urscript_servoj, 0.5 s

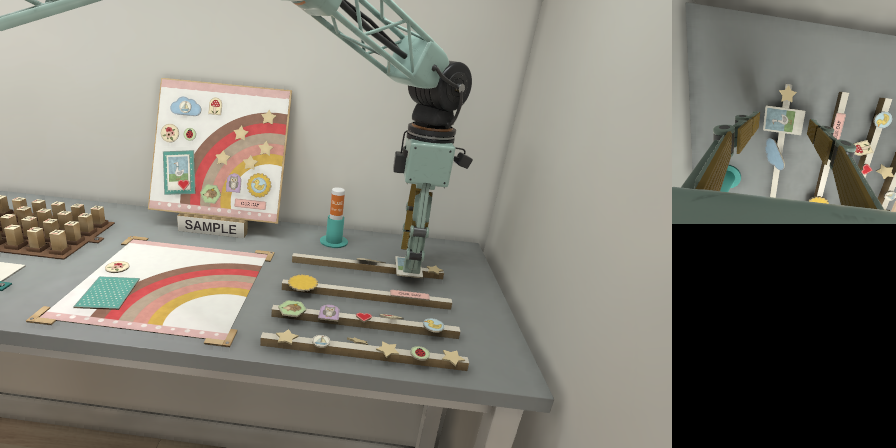R joints 53 63 54 0 64 39, 662 -823 55, 0 0 -100, -100 2 0, 95. Torso joints 121. Camera -198 -687 464, 92 3 -39, 6 -99 8
servoj([0.9166, 1.0986, 0.9374, 0.0030, 1.1097, 0.6750])
rq_move(117)
set_torso([0.121])

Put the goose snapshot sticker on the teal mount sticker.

servoj([0.9152, 1.1130, 0.9490, 0.0026, 1.0804, 0.6769])
